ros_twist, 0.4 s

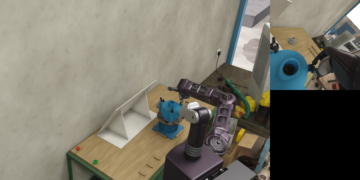R 548 -469 213, 1 0 -100, 54 -84 1, 4, tips 7 27 104, 14 50 105, 5 38 53, -8 36 47, -18 35 43. Base. Camera -433 675 1238, 66 -52 -54, -60 -80 5

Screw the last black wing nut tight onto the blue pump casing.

twist: {linear: {x: 0.001, y: 0.001, z: 0.035}, angular: {x: 0.01, y: 0.01, z: 0.01}}
gripper: {position: 0.016}
thumb: {thumb_x: 0.005, thumb_y: -0.029, thumb_z: 0.002}
index: {index_x: -0.003, index_y: 0.029, index_z: 0.002}
middle: {middle_x: 0.000, middle_y: -0.004, middle_z: 0.013}
ring: {ring_x: 0.001, ring_y: -0.001, ring_z: 0.007}
little: {little_x: -0.002, little_y: -0.002, little_z: 0.006}
cmd_vel: {linear: {x: 0.000, y: 0.000}, angular: {z: 0.000}}
